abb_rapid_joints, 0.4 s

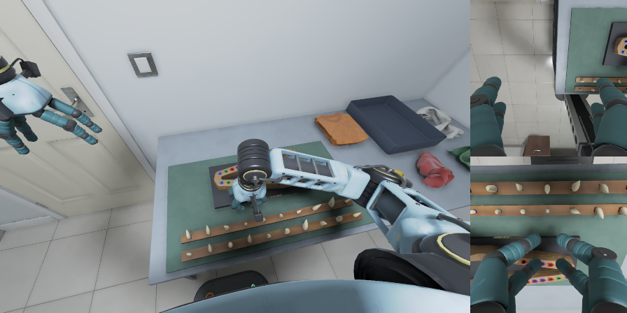R joints 43 36 -62 130 -125 109 168, 337 -95 208, 7 0 -100, 0 100 0, 18, tips 19 -17 131, 19 17 131, -19 17 131, -19 -17 131. L joints 107 60 -86 97 -79 108 -51, 468 301 430, 0 0 -100, 0 -100 0, 112, tips 19 66 131, 19 -66 131, -19 -66 131, -19 66 131. Torso joints 776. Base. Head -12 52. Camera 127 -15 709, 60 -13 -79, -21 -98 0
T_ROB_R: MoveAbsJ [43.3,36.1,-62.4,130.3,-125.4,108.7,168.1], vmax, fine, tool0;
T_ROB_R: g_MoveTo 17.8;
T_ROB_R: Set_thumb [18.6,-16.9,131.1];
T_ROB_R: Set_index [18.6,17.1,131.3];
T_ROB_R: Set_middle [-18.6,17.1,131.3];
T_ROB_R: Set_ring [-18.6,-17.2,131.3];
T_ROB_L: MoveAbsJ [107.0,60.0,-85.7,96.7,-79.0,107.8,-51.2], vmax, fine, tool0;
T_ROB_L: g_MoveTo 111.7;
T_ROB_L: Set_thumb [18.6,66.1,131.0];
T_ROB_L: Set_index [18.6,-66.1,131.0];
T_ROB_L: Set_middle [-18.6,-66.1,131.0];
T_ROB_L: Set_ring [-18.6,66.1,131.0];
Set_torso [776.1];
Set_base [0.0,0.0,0.0];
Set_head [-12.0,52.0];

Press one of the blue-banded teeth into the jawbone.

T_ROB_R: MoveAbsJ [40.6,37.4,-65.4,127.9,-130.0,103.8,166.1], vmax, fine, tool0;
T_ROB_R: g_MoveTo 17.9;
T_ROB_R: Set_thumb [18.6,-16.4,131.1];
T_ROB_R: Set_index [18.6,16.6,131.2];
T_ROB_R: Set_middle [-18.6,16.6,131.2];
T_ROB_R: Set_ring [-18.6,-16.6,131.2];
Set_base [-0.1,0.0,0.0];
